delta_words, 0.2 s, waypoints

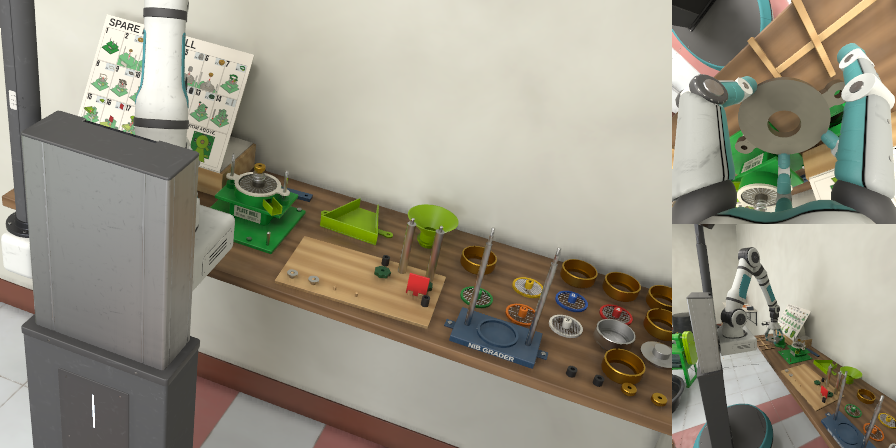R -263 1016 1695, 0 100 0, 35 0 94, 104, tips 0 -61 146, 90 -29 144, 35 49 146, -35 48 146, -92 -29 144. Base. Camera 1119, 7 53 84, 99 -13 0

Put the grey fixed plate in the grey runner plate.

R right 43 up 28 away 16 tipaway 0 close 14t500536491i500500500m479471492r520472493l500500500 B500500500
